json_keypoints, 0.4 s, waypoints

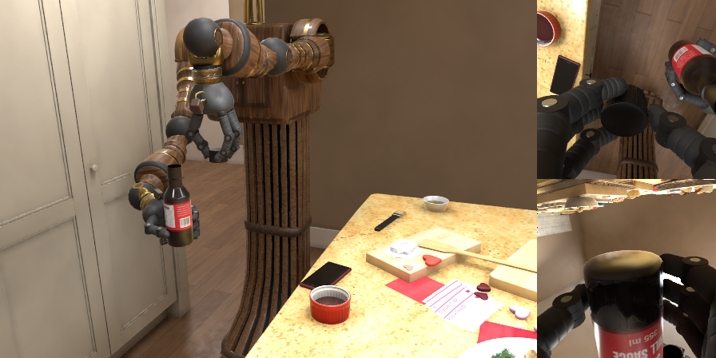R 757 136 167, 51 86 -8, -86 51 0, 52, tips 0 -36 144, 23 34 146, 0 33 146, -23 33 147. L 749 246 362, -9 2 -100, 15 -99 -4, 32, tips 0 24 144, 23 -9 146, 0 -25 146, -23 -12 147. Camera 1602 761 597, -87 -40 -29, -41 91 -3
{"right": {"points": [695.7, 33.1, 177.0, 787.8, 117.4, 166.9, 726.3, 154.1, 166.9], "thumb": [0.0, -36.1, 144.4], "index": [23.0, 33.7, 146.1], "middle": [0.0, 33.3, 146.2], "ring": [-23.0, 32.9, 146.5]}, "left": {"points": [758.9, 243.0, 481.5, 752.5, 220.3, 361.1, 744.9, 271.4, 362.9], "thumb": [0.0, 24.0, 144.2], "index": [23.0, -9.5, 145.9], "middle": [0.0, -25.4, 146.3], "ring": [-23.0, -11.8, 146.8]}}

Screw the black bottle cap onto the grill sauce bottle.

{"right": {"points": [695.5, 35.3, 176.4, 781.6, 123.0, 166.2, 732.9, 152.4, 166.2], "thumb": [0.0, -12.0, 138.4], "index": [23.0, 19.0, 142.7], "middle": [0.0, 18.4, 142.7], "ring": [-23.0, 19.7, 144.1]}, "left": {"points": [758.6, 176.9, 503.9, 763.8, 163.2, 383.4, 741.1, 192.6, 384.8], "thumb": [0.0, 2.3, 135.4], "index": [23.0, 0.3, 141.9], "middle": [0.0, -12.4, 142.3], "ring": [-23.0, 2.1, 140.9]}}
